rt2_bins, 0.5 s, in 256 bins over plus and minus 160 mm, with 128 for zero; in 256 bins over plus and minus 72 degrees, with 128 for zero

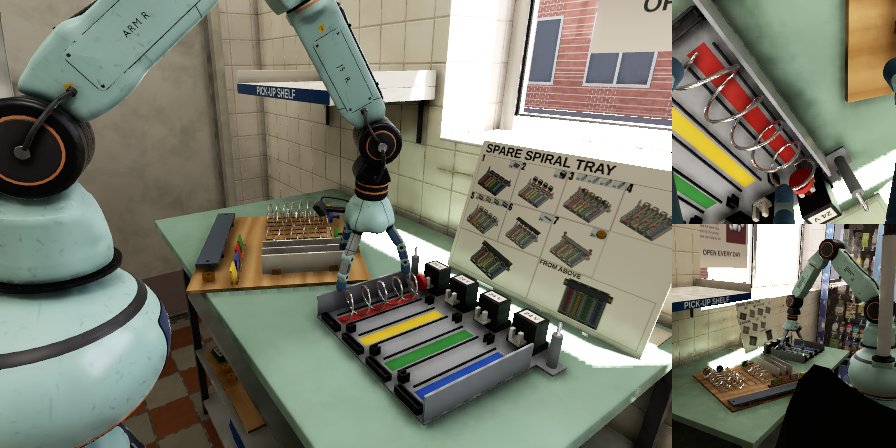R 465 -63 88, 2 14 -99, 91 40 7, 142, tips 0 -82 146, 71 41 147, -71 41 146. Base. Camera 8 -653 451, 52 78 -35, 83 -56 0

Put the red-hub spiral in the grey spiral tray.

0 128 128 125 126 128 128 1 128 128 128 128 128 128 128 128 128 128 128 128
